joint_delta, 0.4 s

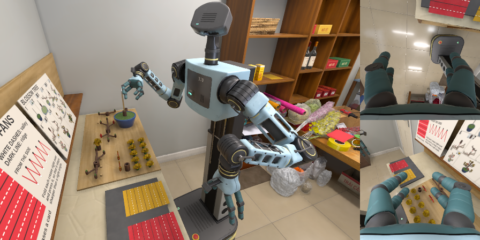R joints -12 25 45 139 95 -93 56, 368 -264 395, 55 71 -44, 79 -61 0, 47, tips 19 -32 132, 19 32 131, -19 31 131, -19 -32 131. L joints -38 43 40 139 59 -110 102, 260 398 215, 0 0 -100, 0 -100 0, 112, tips 19 66 131, 19 -66 131, -19 -66 131, -19 66 131. Torso joints 781. Base. Camera 600 696 751, -43 -77 -47, -88 48 2

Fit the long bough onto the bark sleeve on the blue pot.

R449443529476423537448501i500500500m500500500r500501500 B500500500
